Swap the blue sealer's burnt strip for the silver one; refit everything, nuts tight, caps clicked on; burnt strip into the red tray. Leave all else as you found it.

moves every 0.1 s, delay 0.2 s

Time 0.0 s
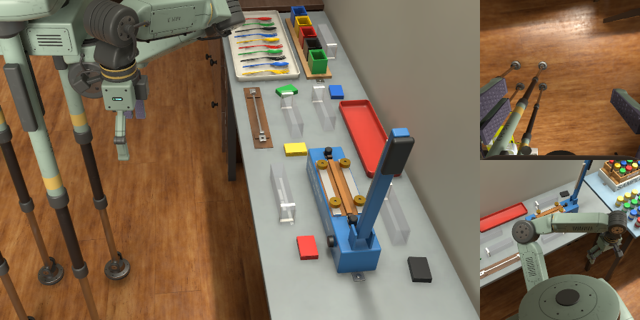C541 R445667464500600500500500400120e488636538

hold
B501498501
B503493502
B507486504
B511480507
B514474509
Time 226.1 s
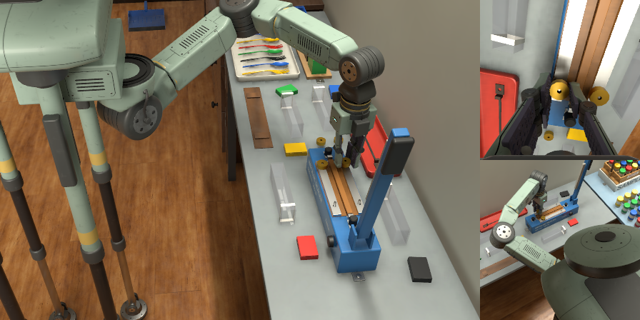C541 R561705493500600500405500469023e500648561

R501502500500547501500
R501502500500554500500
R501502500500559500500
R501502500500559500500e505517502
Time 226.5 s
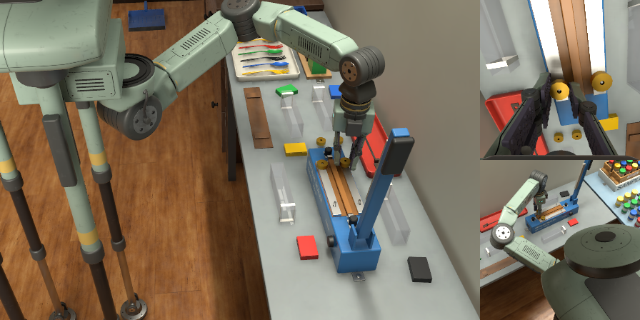C541 R561705493500600500402500520023e501650561

R501502500500560500500
R501502500500560500500
R501502500500559500500
R500502499500558500500e502506500
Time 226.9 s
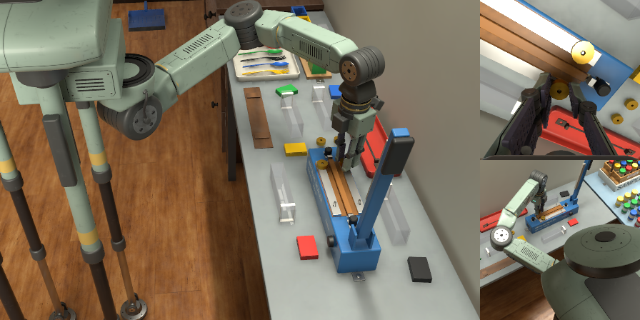C541 R561705494500600500461500592023e503658562

R500502499500560500500e500500500
R500502499500559500500
R500502500500559500500
R500502500500560500500e499497500
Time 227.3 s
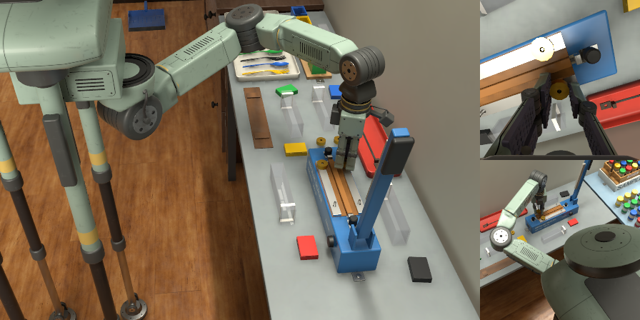C541 R561705494500600500544500590023e504659562

R500502500500559500500
R500502500501559500500
R499502500501559500500e500500500
R499502500500560500500e498494500
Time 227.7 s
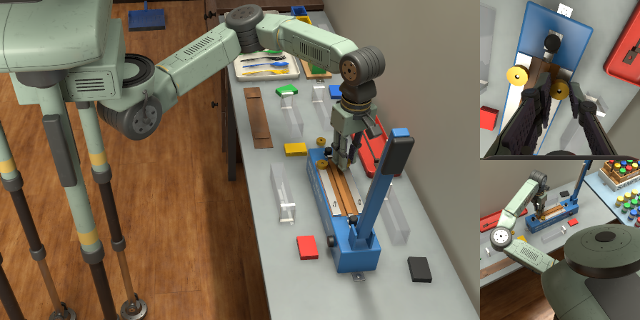C541 R561705493500600500593500536023e504659562

R499502500500559500500
R499501500500558500500
R499501500500559500500e500499500
R499502500500559500500
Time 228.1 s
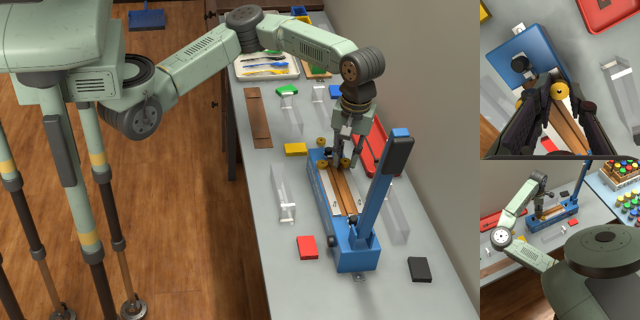C541 R561705493500600500588500453023e504659562

R500501501501559500500
R500501501501559500500e500500500
R500501501500559500500e498493500
R500501501500557500500
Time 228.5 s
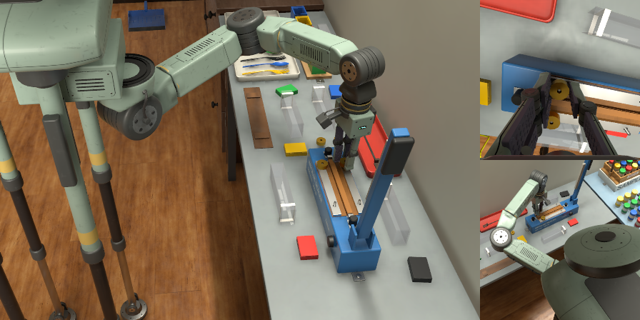C541 R561705493500600500510500401023e504660562

R500501501501552500500
R500502501501542500510
R500501501500525500509
hold
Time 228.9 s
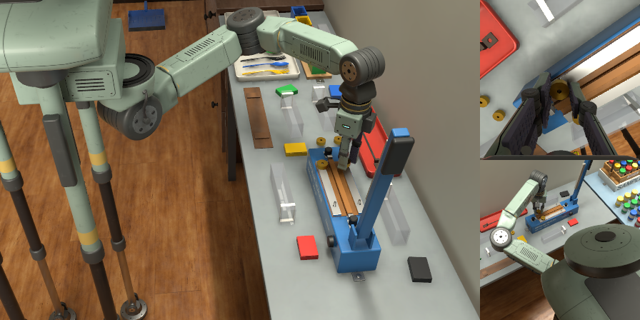C541 R561705493500600500445500416023e504661562

hold
hold
hold
R500500500500476500500
R500500500500452500500
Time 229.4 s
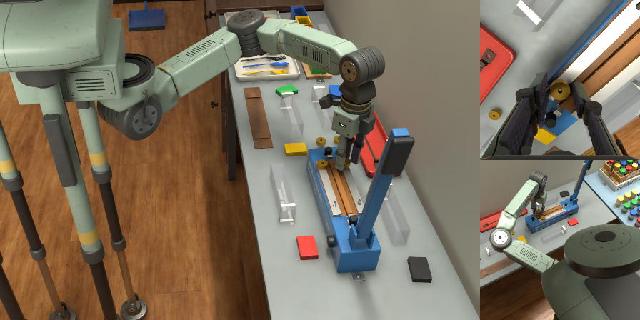C541 R561705493500600500434500425032e504662562

R500500500500441500500
R500500500500440500500
R500500500500438500500
R500500500500438500500
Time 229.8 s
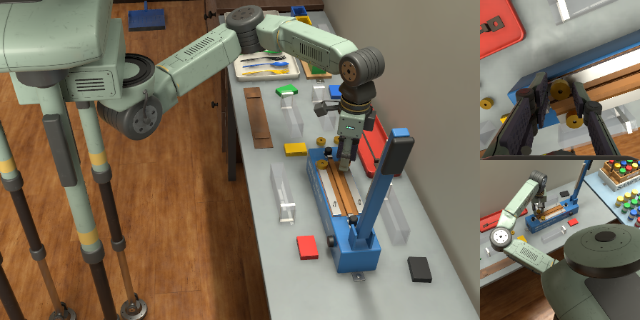C541 R561705493500600500494500400032e503658562

R500500499500439500500
R501500500500440500500e495482497
R500500500499440500500
R500499501500438500500e497492499
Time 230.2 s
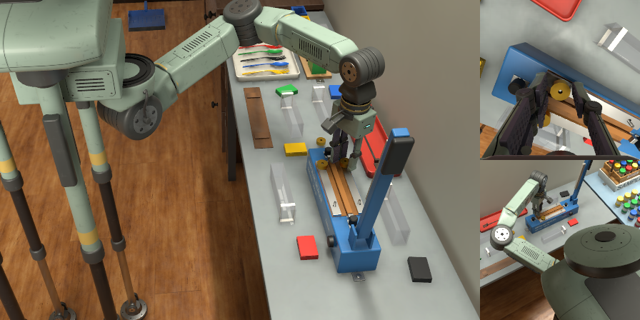C541 R561705493500600500567500426032e502653561

R500500500500439500500e500500500
R500501500500439500500
R500500500500440500500e500500500
R500499500500439500500
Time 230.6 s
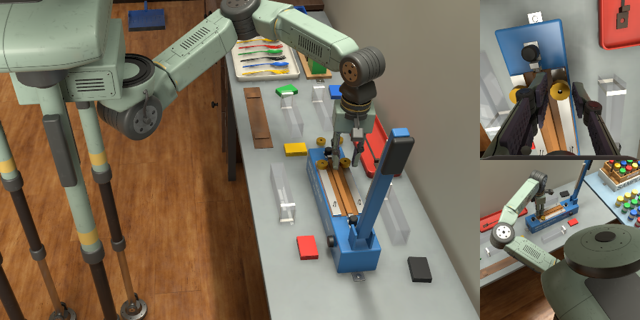C541 R561705493500600500600500506032e501649561

R500500500500440500500e501504501
R500500500500439500500e500502501
R500500500500440500500e500502501
R500500500500439500500e500500500
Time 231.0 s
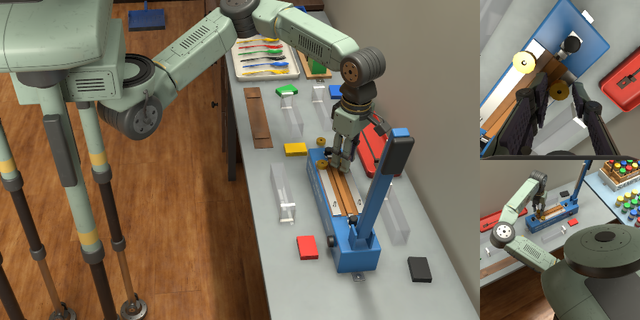C541 R561705494500600500557500582032e501648561

R500500500500438500500e499497499
R500500500500438500500e500500500
R500499500500439500500e500500500
R500500500500444500482
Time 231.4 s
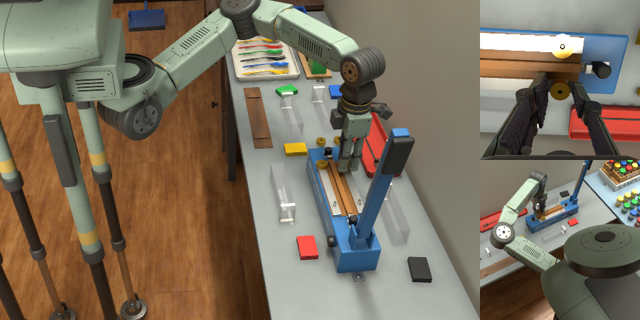C541 R561705493500600500473500596032e501648561

R500500500500465500500
R500500500500488500500
R500500500
hold
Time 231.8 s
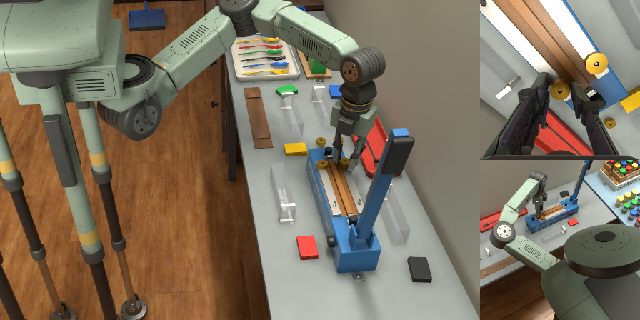C541 R561705494500600500414500551024e500646560

hold
R500500500500504500500
R500500500500521500500
R500500500500541500500
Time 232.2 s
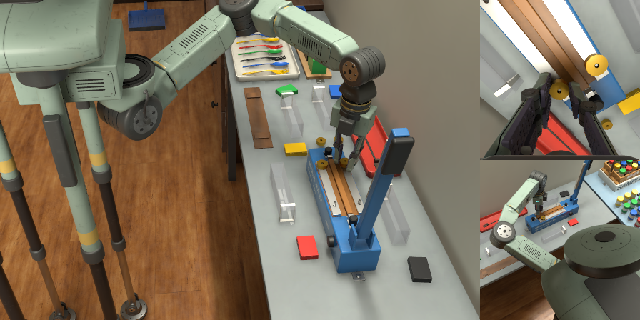C541 R561705494500600500414500552023e500646560

R500500499500554500500
R500500499500559500500
R500500499500560500500
R500500499500561500500
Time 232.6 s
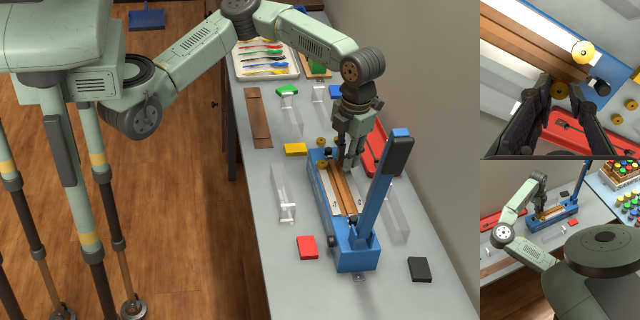C541 R561705494500600500451500587023e501650561

R500500500500560500500
R500500500500561500500e505517501
R499500500500562500500
R499500500500562500500e501503500
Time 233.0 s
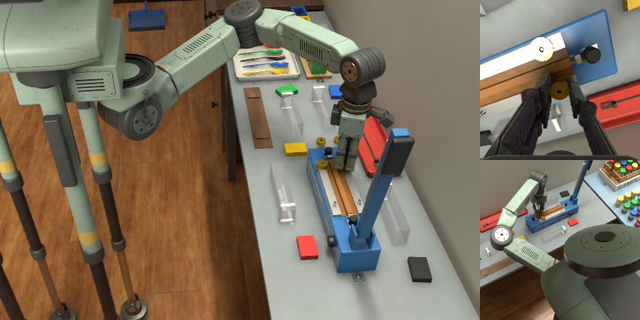C541 R561705493500600500545500589023e504658562

R499500500500561500500e499496500
R499500500500562500500
R499500500500562500500
R499500500500561500500e499496500
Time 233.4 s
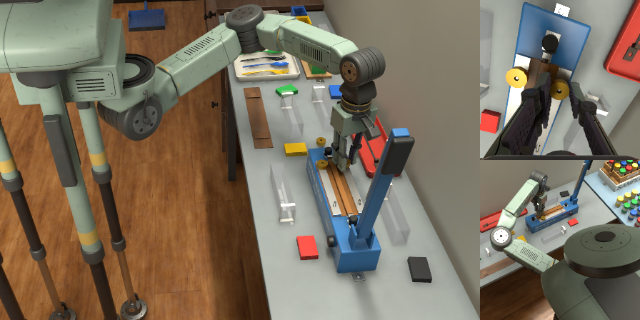C541 R561705493500600500595500531023e504659562

R499500501500560500500
R499500501500562500500
R500500501501561500500e499495499
R500500501501560500500
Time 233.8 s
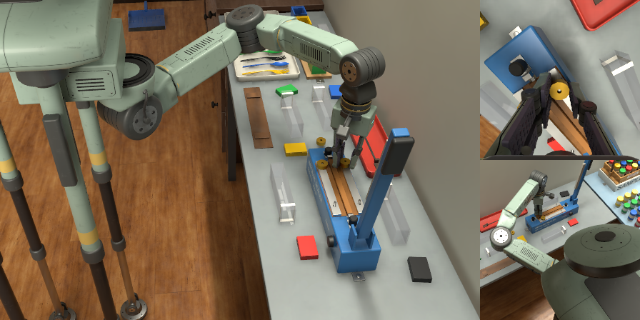C541 R561705493500600500583500445023e504660562

R500500501500560500500
R500500501500560500500
R500500501500557500500
R500500501500551500510
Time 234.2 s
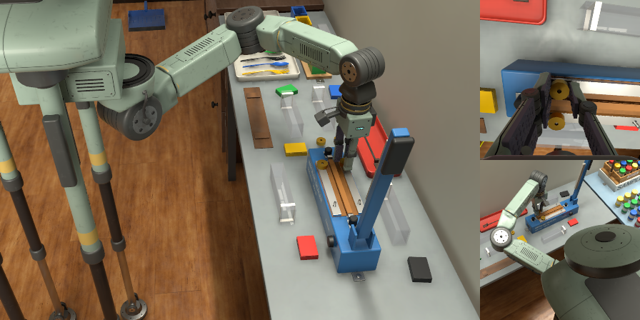C541 R561705493500600500508500400023e504661562

R501500501500531500509
hold
hold
hold
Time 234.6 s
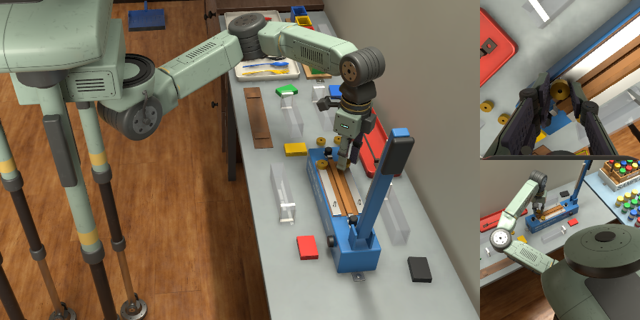C541 R561705494500600500443500418029e505664562

hold
R500500500500476500500
R499500500500452500500e493475500
R499500500500442500500
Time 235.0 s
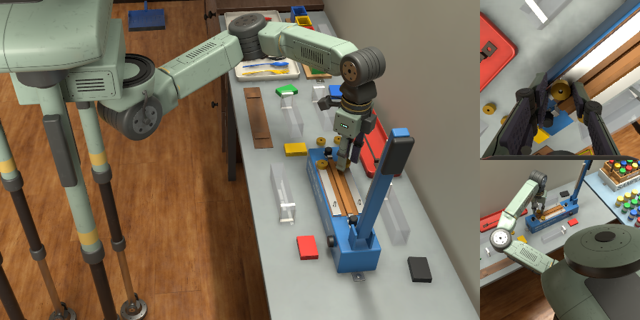C541 R561705493500600500445500417032e505664562

R500499500500440500500e493476499
R501500500500439500500e496487499
R501500500500439500500
R500500500500439500500
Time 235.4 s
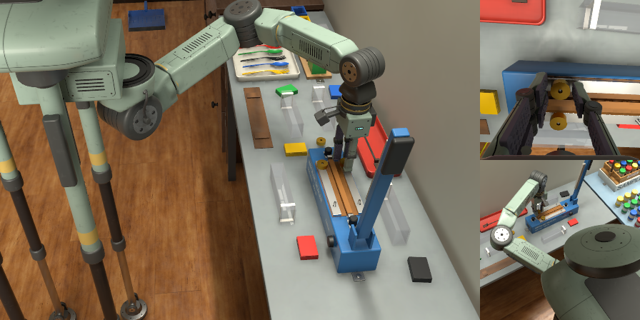C541 R561705493500600500527500404032e503655562

R500499500500440500500
R499500500500440500500
R500500500500438499500e497493500
R500500500500439500500e501505502
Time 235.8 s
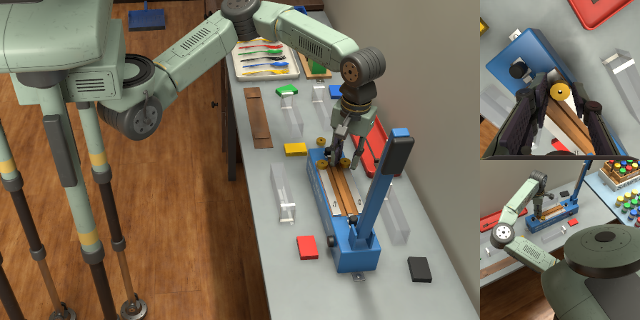C541 R561705493500600500592500461032e501650561

R500500500499440500500e501504501
R500501500500439500500e499497499
R500500500500438500500e501501500
R500499500500439500500
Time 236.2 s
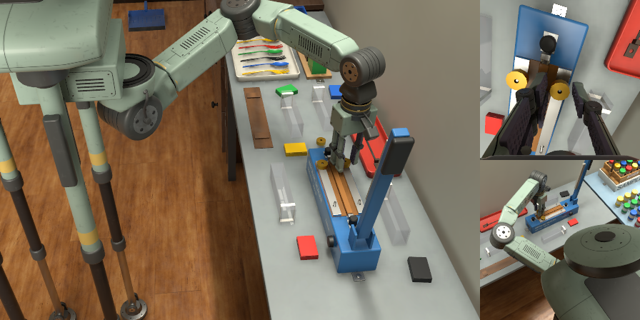C541 R561705493500600500588500547032e501649561

R500500500500439500500e501504501
R500500500500438500500
R500501499500438500500e500499499
R500499500500440500500e501502500
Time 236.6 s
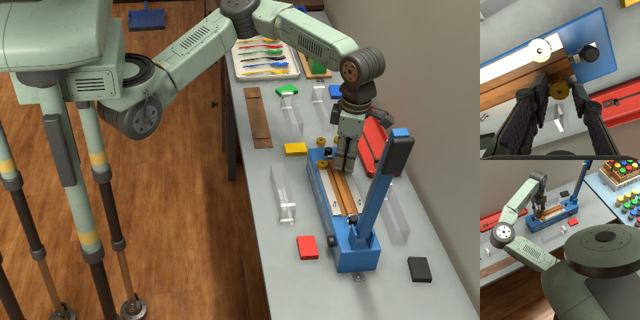C541 R561705493500600500506500600032e501649561

R500500500500439500500
R500500501500439500500e501503501
R500500500500444500482
R500500500500464500500e500500500
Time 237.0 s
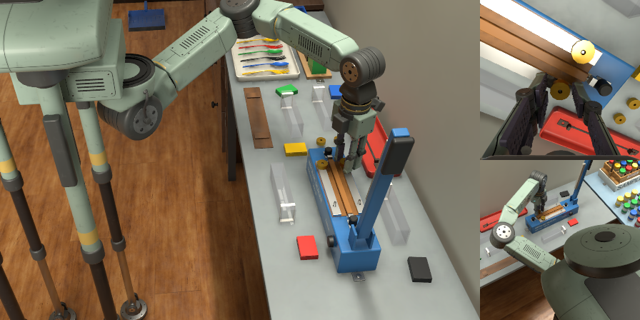C541 R561705494500600500427500568032e501648561

R500500500
hold
hold
hold
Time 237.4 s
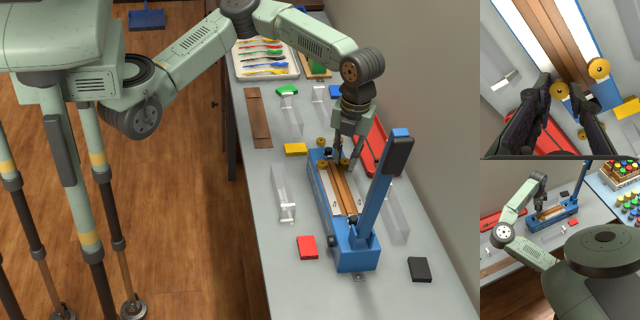C541 R561705494500600500409500542024e501648561

R500500500500504500500
R500500499500521500500
R500500499500541500500
R500500499500554500500
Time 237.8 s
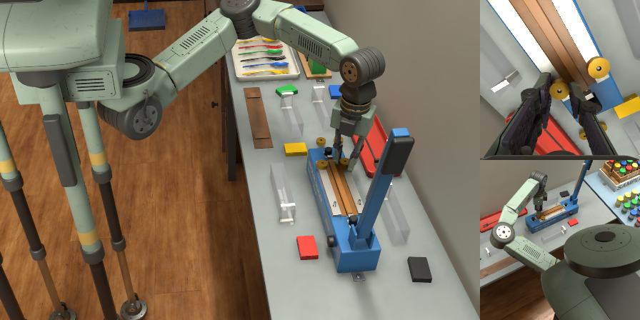C541 R561705494500600500412500547023e501649561

R500500499499559500500
R500500499499562500500
R500500499500560500500
R500500499500561500500
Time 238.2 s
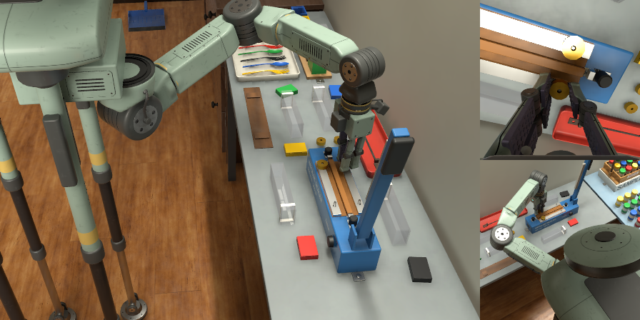C541 R561705494500600500482500598023e503655562

R500500500500561500500
R499500500500562500500
R499500500500562500500e500500500
R499500500500562501500
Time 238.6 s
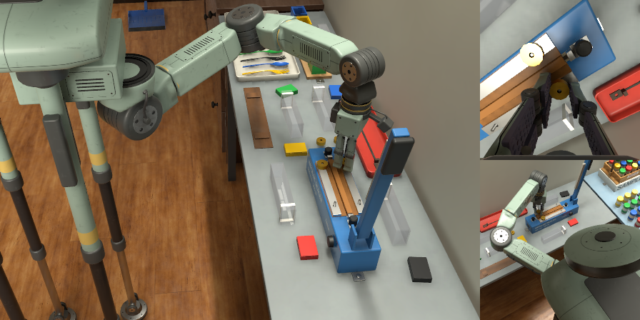C541 R561705493500600500565500576023e504660562

R499500500500562500500
R499500500500561500500e499497500
R499500500501561500500
R499500501501561500500
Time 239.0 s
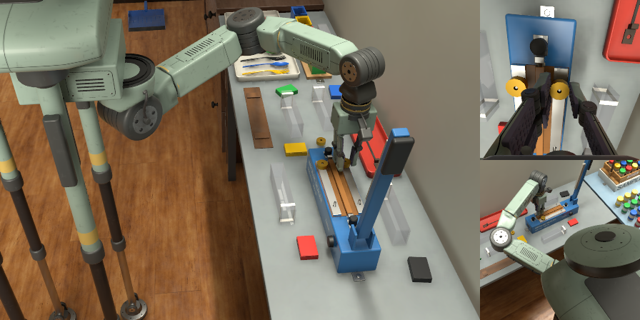C541 R561705493500600500600500507023e504661562

R500500501500561500500e499497500
R500500501500561501500
R500500501501561500500e501503500
R500500501501560500500e500500500
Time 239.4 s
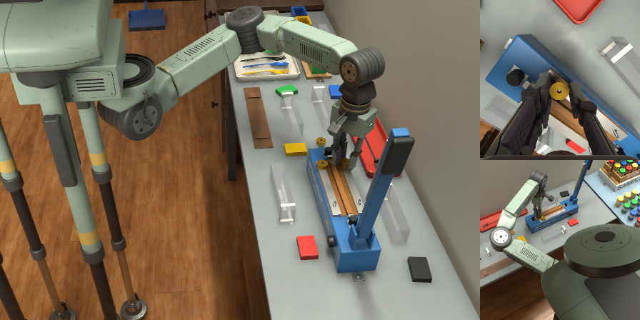C541 R561705493500600499567499426023e504660562

R500500501500560500500e498493500
R500500501500558500500
R500500501501550500510
R501500501501531500509
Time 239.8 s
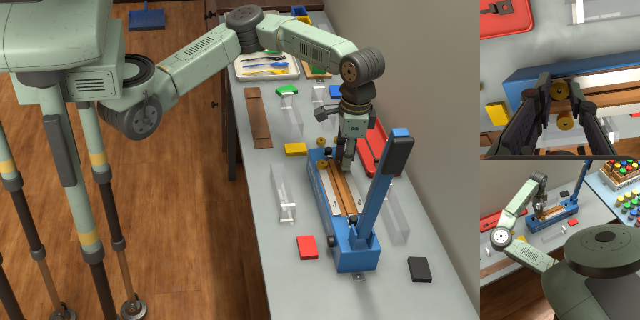C541 R561705493500600500485500401023e504659562

R500500500500511500500
hold
R500500500
R500500500500500500500
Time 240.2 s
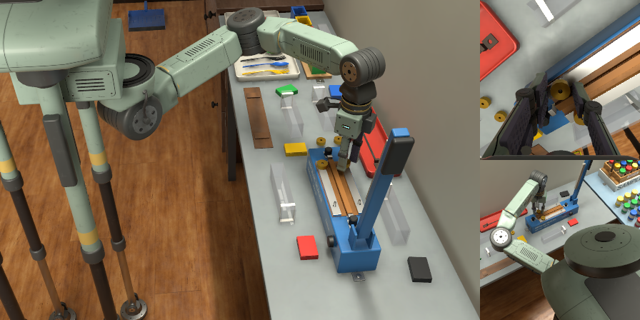C541 R561705493500600500450500413032e504661562

hold
R500500500
hold
R500500500500496500500
R500500500500476500500
R500500500500454500500
R500500500500442500500
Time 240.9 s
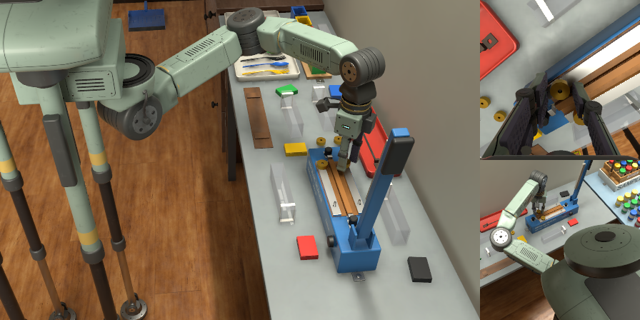C541 R561705493500600500452500412032e504661562

R500500500500440500500
R500500500500439500500
R500500500500439500500
R500500500500440500500
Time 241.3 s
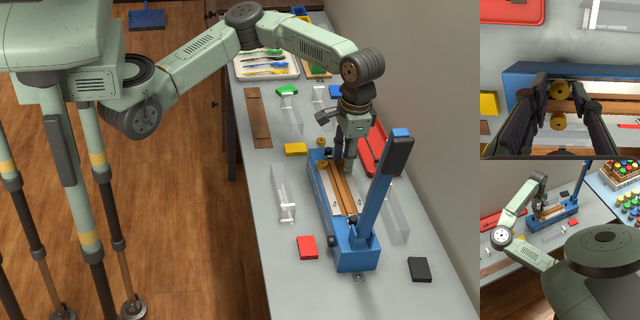C541 R561705493500600500537500407032e503655562

R500500500500440500500
R500500500500438500500
R500500500500440499500e498495500
R500499501500440499500
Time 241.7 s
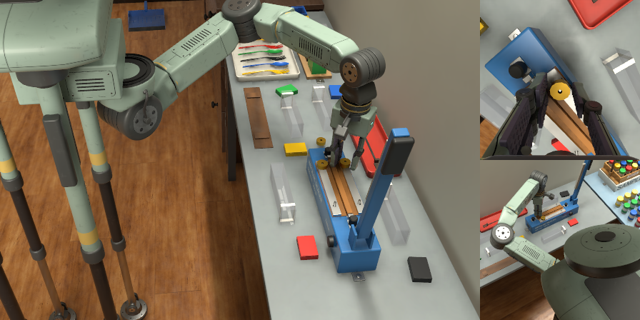C541 R561705493500600500596500471032e501649561

R500500500500438500500e500504502
R500500500500439500500
R500501500500439500500e499499500
R500500500500439500500e500502501
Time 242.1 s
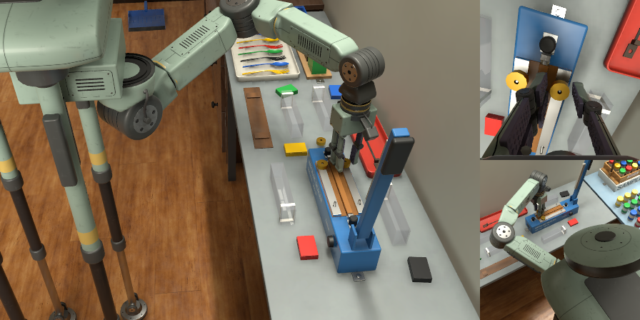C541 R561705494500600500589500546032e501648561

R500500500499440500500
R501500500500439500500e501503501
R500499500500439500500
R500500499500439500500e500500500
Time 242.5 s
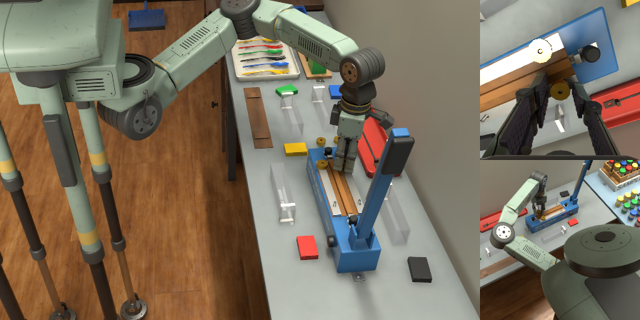C541 R561706493500600500519500598032e500648561

R500500500500440500500e500501500
R500500500500441500500e500500500
R500500500500444500482e501504501
R500500500500464500500
